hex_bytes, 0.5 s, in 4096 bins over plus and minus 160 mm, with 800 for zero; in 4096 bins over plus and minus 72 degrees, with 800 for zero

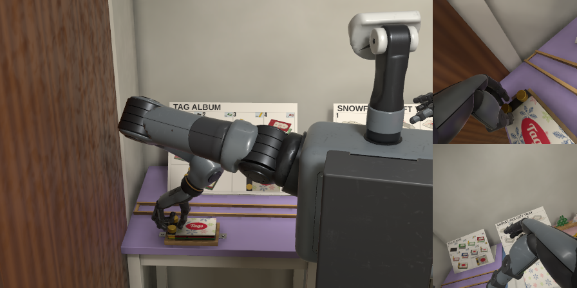R 497 574 1427, -80 50 33, 39 1 92, 96, tips 17 -13 122, 29 106 123, 6 107 125, -18 107 121. L -133 935 1485, 0 100 0, 99 0 -11, 25, tips 17 -27 123, 26 -69 124, 6 -68 124, -13 -41 66. Base. Camera 1787, 0 42 91, 100 1 0

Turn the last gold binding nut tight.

8008008008008008000008008008008008008008008008008008008008008008008068007AEB2D7FD8008027FE81080780080280C800800800800800800
